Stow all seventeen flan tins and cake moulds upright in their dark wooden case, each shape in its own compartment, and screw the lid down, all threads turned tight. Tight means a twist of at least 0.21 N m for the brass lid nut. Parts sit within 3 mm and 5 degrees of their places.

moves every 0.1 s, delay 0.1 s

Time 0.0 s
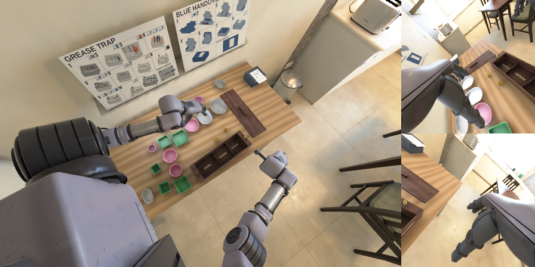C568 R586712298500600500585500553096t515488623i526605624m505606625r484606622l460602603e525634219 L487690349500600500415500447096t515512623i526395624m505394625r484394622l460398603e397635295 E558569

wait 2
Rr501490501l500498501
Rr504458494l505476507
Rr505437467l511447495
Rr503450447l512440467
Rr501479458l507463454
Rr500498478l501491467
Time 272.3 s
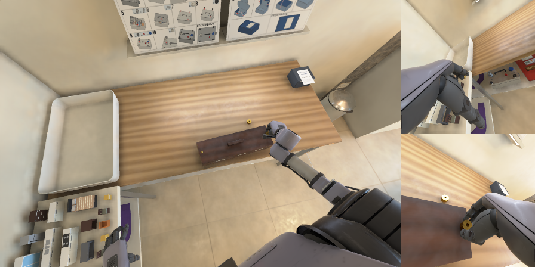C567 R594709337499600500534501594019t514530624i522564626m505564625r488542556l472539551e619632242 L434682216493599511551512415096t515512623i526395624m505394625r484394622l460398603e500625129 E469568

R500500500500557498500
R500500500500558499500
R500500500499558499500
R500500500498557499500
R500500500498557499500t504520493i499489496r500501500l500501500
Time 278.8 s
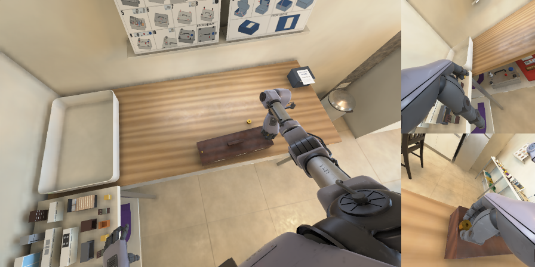C567 R594709337500600500484500401022t515528625i522566626m505563626r489541566l473538559e590632288 L434682216494599511551512415096t515512623i526395624m505394625r484394622l460398603e500625129 E469568

R500500500500527500500t502513496i499493498m500495498
R501500500500540500500t502514496i499492498m500495499r500500497l500500498
R501500500500550501500t503516496i499491498m500494499r500500497l500500498
R501500499500556501500t503518495i499490498m500493498l500500498
R501500499501558501500t503518494i499489497m500493497r500500497l500500498
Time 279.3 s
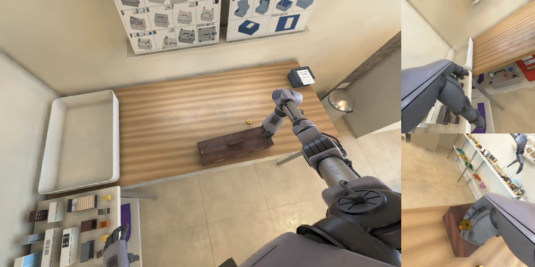C567 R594709338501600500427501432018t514530624i522565625m505561625r489541561l473538556e607627283 L434682216494599511551512415096t515512623i526395624m505394625r484394622l460398603e500625129 E469568

R500500499501558501500l500501498
R500500499500557501500r500501497l500501498
R500500499500554501500
R500500499501550501500t504519494i499490497r500501498l500501498
R500500499501545501500
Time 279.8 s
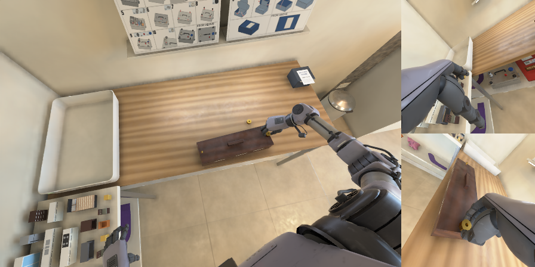C567 R594709338501600499402501518018t514530624i522564625m505561625r488541557l473539553e627617269 L434682216494599511551512415096t515512623i526395624m505394625r484394622l460398603e499625129 E469568

R500500499501539501500
R499500499501535500500
R498500499501533500500
R498500499502534500500
R498500499502534500500
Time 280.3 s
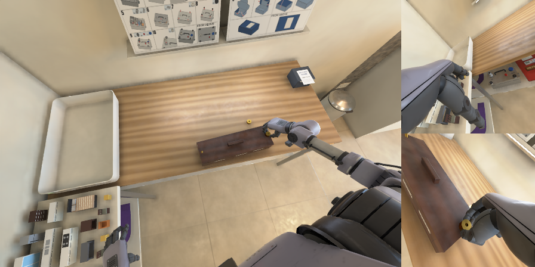C567 R594709337500600499437501578018t514530624i522565625m505561625r488542556l472539551e632616255 L434682216494599511551512415096t515512623i526395624m505394625r484394622l460398603e500625129 E469568

R498499499501534500500
R498500500501539500500
R497500500501548500500
R497500500501556500500
R498500501501557499500
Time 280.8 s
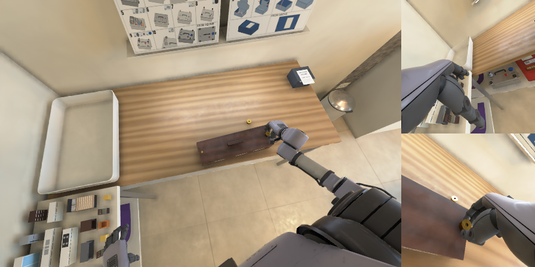C567 R594709337500600499503501600018t514530624i522565625m505561625r488542556l472539551e623628243 L434682216494599511551512415096t515512623i526395624m505394625r484394622l460398603e500625129 E469568

R498499501501557499500
R498499501500557499500
R498499502500559499500
R498499502500558499500
R499499502500557499500t506519494m500494498r500501500l500501499
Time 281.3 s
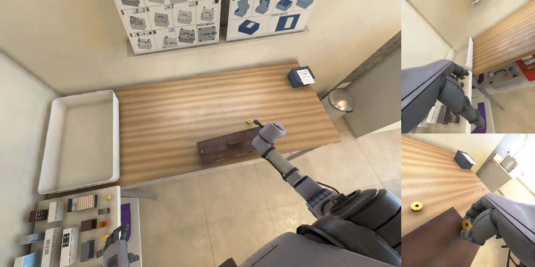C567 R594709337499600501593500538018t514530624i522564625m505561624r488542556l472539551e594645252 L434682216493599511551512415096t515512623i526395624m505394625r484394622l460398603e500625129 E469568

R499499502499557500500
R499499502499557500500
R500499502499556499500
R500498502499542499500
R500498502499522500500
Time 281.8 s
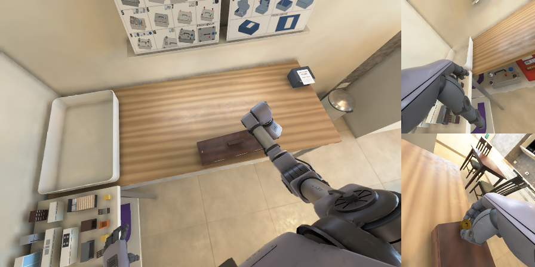C567 R594709337500600501586501449018t515530624i522565625m505561625r488543556l472540550e584644270 L434682216493599511551512415096t515512623i526395624m505394625r484394622l460398603e500625129 E469568

hold
hold
hold
R501499502500497499500t502509497i499494498m500497499
R501499502500492499500t499500500i500499500m500499500
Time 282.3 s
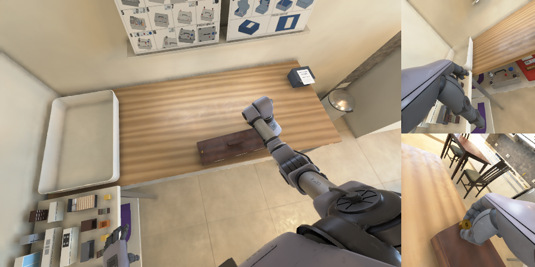C567 R594709337500600500575500434018t515530624i522565625m505561625r488543556l472540550e583642275 L434681216494599511551512415096t515512623i526395624m505394625r484394622l460398603e500625129 E469568

R501499502500482500500t500499500i500501500m500501500
R501499502501471500500
R500499501501457500500t501500500i500501500m500501500
R500498501500448500500t500499500i500501500
R500498501500444500500t500495500i500505500m500504499
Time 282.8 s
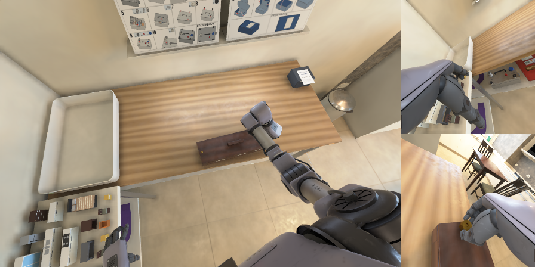C567 R594709337500600500598500479023t515528624i522567626m505564626r488543556l472540550e587646262 L434682216494599511551512415096t515512623i526395624m505394625r484394622l460398603e500625129 E469568

R500498501501442500500t500493500i501505500m500508499r500498504l500499504
R500499499501443500500t500495500i500503500m500508499r500499505l500499505
R501500499500443500500t500499500m500504500r500499505l500499504
R501500500500442501500r500499505l500499504
R500500500501443501500m500499501r500499505l500499504
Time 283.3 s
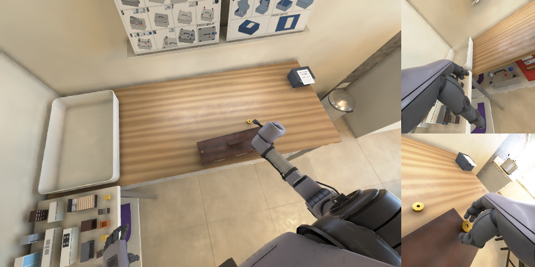C567 R594708337501600499567500574035t515522624i523572626m505572625r488541561l473539555e609639243 L434682216494599511551512415096t515512623i526395624m505394625r484394622l460398603e500625129 E469568

R500500499500444501500l500499504
R501500499500445501500
R501499500500451502500
R501499501500460502500
R501500501500464501500
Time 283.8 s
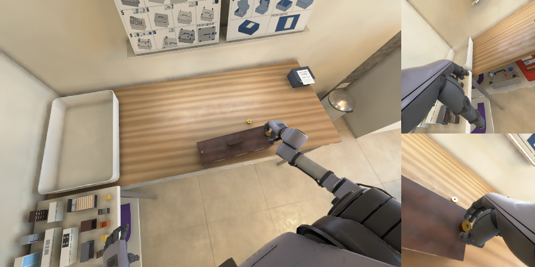C567 R594708337501600500485500599034t515522624i523572626m505571625r489540566l473538560e626625245 L434682216494599511551512415096t515512623i526395624m505394625r484394622l460398603e500625129 E469568

R502501500500467500500
R502500500499468500500
R501500501498468501500
R501499501499466501500
R500499501499465500500
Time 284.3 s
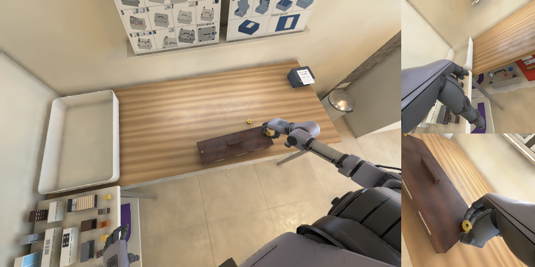C567 R594708337501600501429500571034t515522624i523572626m505571626r489540566l473538560e633614257 L434682216494599511551512415096t515512623i526395624m505394625r484394622l460398603e500625129 E469568

R499499500498463500500
R498498501498460501500
R499499500498452501500
R499499500498446501500
R499499500498444500500
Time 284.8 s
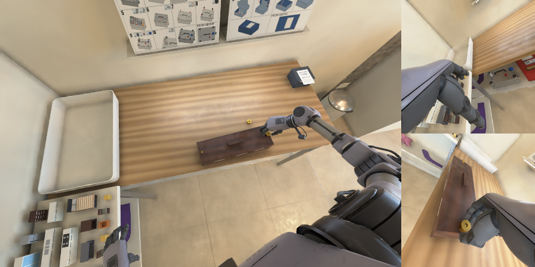C567 R594708337501600502400501505034t515522624i523572626m505571626r489540566l473538560e625617271 L434682216493599511551512415096t515512623i526395624m505394625r484394622l460398603e500625129 E469568

R499499500498444500500
R499499499498443499500
R498499499498445499500
R498499499498454499500
R499499499498463498500
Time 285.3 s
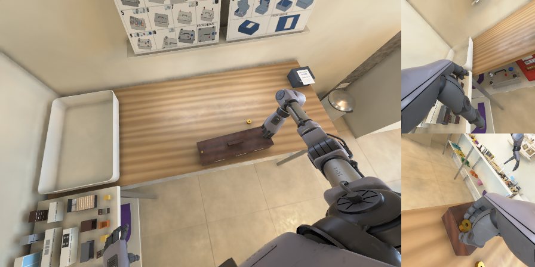C567 R594708338499600502451501413034t515522624i523572626m505571626r489540566l473538560e597630287 L434682216493599511551512415096t515512623i526395624m505394625r484394622l460398603e500625129 E469568

R500499499499470498500
R499499499499478499500
R499499499499489499500
hold
R500500500
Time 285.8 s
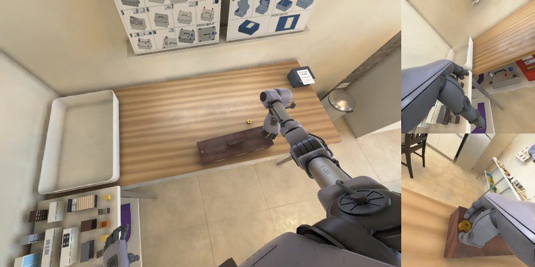C567 R594708337499600501488501401034t515522624i523572626m505571626r489540566l473538560e590632288 L434682216493599511551512415096t515512623i526395624m505394625r484394622l460398603e500625129 E469568

hold
hold
R500502500t500502500i500496500m500497500
R500503500t500506500i499493500m500493500
R500502500499501500500t500509500m500494500
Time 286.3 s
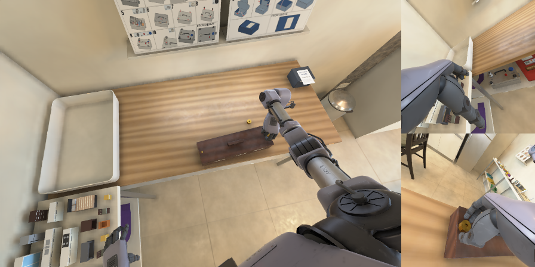C567 R594708337500600500489500401033t515523624i523571626m505571626r489540566l473538560e589632288 L434682216494599511551512415096t515512623i526395624m505394625r484394622l460398603e500625129 E469568

R500501500499503500500t500504500i499494500m500494500
R500500500500506500500t500499500i500498500m500497500
R500500500500510500500t500506498i500494498m500496498r500500499l500500499
R500500500500519500500t501515496i499491497m500494497r500500497l500500497
R500500501501529500500
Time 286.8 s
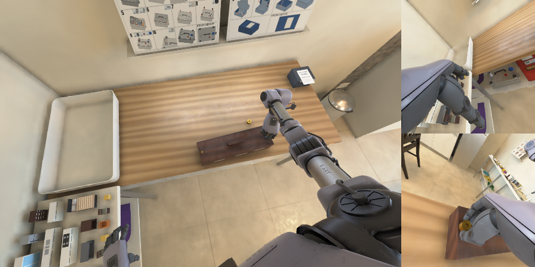C567 R594709337500600499480499402022t515527624i522565626m505563626r489540566l473538560e590632289 L434682216494599511551512415096t515512623i526395624m505394625r484394622l460398603e500625129 E469568

R501500500501541500500t502514496r500500497l500500498
R501500500500551500500t503515495i499491497r500500497l500500498
R501500500500557500500t504517495i499490497m500495498l500500498
R500499499501558501500t504517495i499489497m500494498r500500497l500500498
R500499499501558501500l500500498
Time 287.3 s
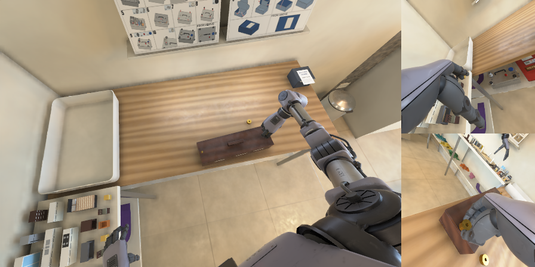C567 R594709338502600500417501444019t514530624i522565625m505562624r489540561l473538555e607627282 L434682216494599511551512415096t515512623i526395624m505394625r484394622l460398603e500625129 E469568

R500499499501556501500r500501497l500501498
R500500499501553501500
R500500499501549501500m500495498r500501498l500501498
R500500499501544501500
R500500499501538501500
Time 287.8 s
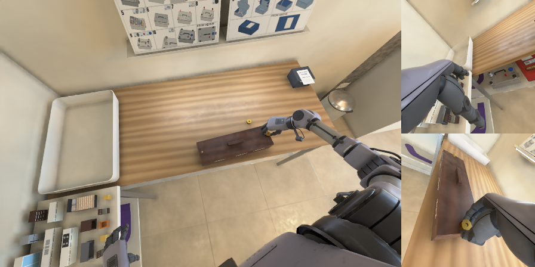C567 R594709337501600499411502545018t514530624i522565626m505562624r488542557l473539552e631614263 L434682216494599511551512415096t515512623i526395624m505394625r484394622l460398603e500625129 E469568

R499500499501534500500t504518494r500501499l500501499
R499500499501533500500
R498499499502534500500
R498499500502534500500
R498499500501534500500
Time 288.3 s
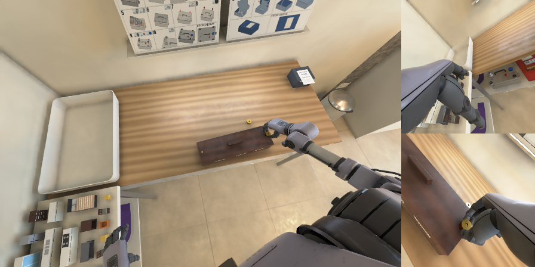C567 R594709337500600499454501589018t514530624i522565626m505562625r488543556l472540551e629621249 L434682216494599511551512415096t515512623i526395624m505394625r484394622l460398603e500625129 E469568

R498500500501541500500
R498500500501550499500
R498499501501556499500
R498499501501558499500
R498499501501557499500
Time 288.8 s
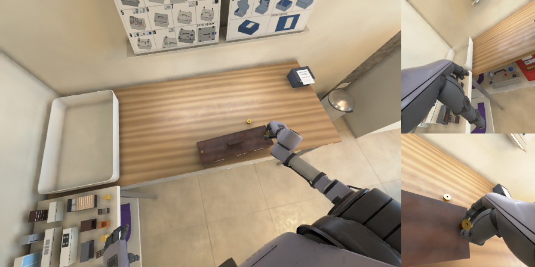C567 R594709337499600499537501593018t514530624i522565626m505562625r488543556l472540551e613636242 L434682216493599510551512415096t515512623i526395624m505394625r484394622l460398603e500625129 E469568

R498499502500557499500
R499499502500558499500
R499499502500559499500
R499499502499557499500
R499499502499557499500
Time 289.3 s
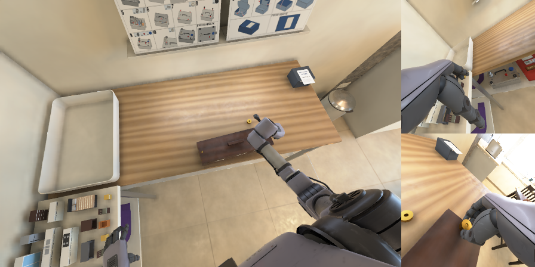C567 R594709337499600501599501514018t514530624i522564626m505562624r488543556l472540551e590646258 L434682216493599511551512415096t515512623i526395624m505394625r484394622l460398603e500625129 E469568

R500499502499557499500
R500498502499554499500t506518494i499489496
R500498501499540499500
R500498501499519499500
R501498501
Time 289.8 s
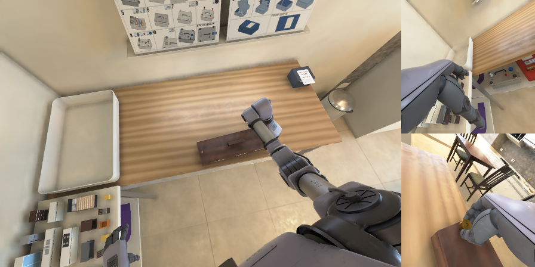C567 R594709337500600500575500434018t515530624i522565625m505562625r488543556l472540551e583642275 L434682216493599511551512415096t515512623i526395624m505394625r484394622l460398603e500625129 E469568

hold
Rt503513496i499490497m500497499
R501498501500498500500t501506499i500496499m500499500
R501498502500495500500t501500500i500501500m500501500
R501498502500485500500t500499500
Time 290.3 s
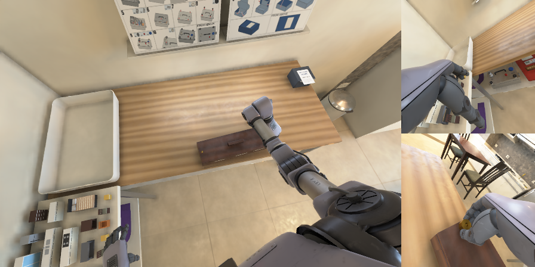C567 R594709337500600500576500435020t516529624i522566625m505562625r488543556l472540551e583642275 L434681216494599511551512415096t515512623i526395624m505394625r484394622l460398603e500625129 E469568

R501499501500474500500
R501500500500461500500t500499500i500500499m500500499
R501499500501450500500t500499500i500502500m500501500
R500498501501445500500t500495500i501506500m500506500r500499502l500499501
R500498500500443500500t499494500i500504500m500507500r500499505l500499504
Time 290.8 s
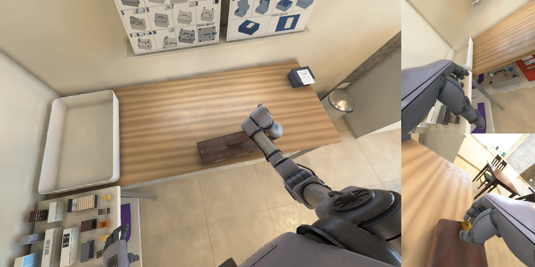C567 R594708338500600500600500494025t516527624i522568625m505565625r488543556l472540551e587645263 L434682216494599511551512415096t515512623i526395624m505394625r484394622l460398603e500625129 E469568

R500499499500443500500t499495500m500505500r500499505l500499504
R500500499500442500500t499498500r500499506l500499505
R500500499501444501500r500499505l500499504
R500500500500443502500t500501500r500499504l500499504
R501500499500443501500
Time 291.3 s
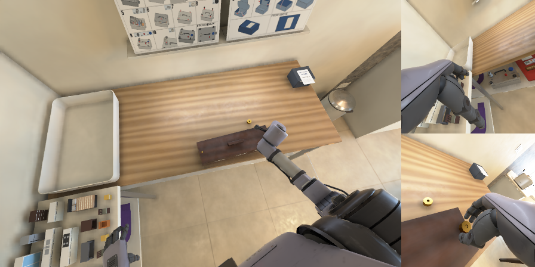C567 R594708337501600499547500588035t515522624i523571625m505571625r489540565l473538558e612637243 L434682216494599511551512415096t515512623i526395624m505394625r484394622l460398603e500625129 E469568

R501500500500443501500r500500501
R500500500500450502500r500500501
R500499501500458502500
R501499500500464502500
R502500500499466501500
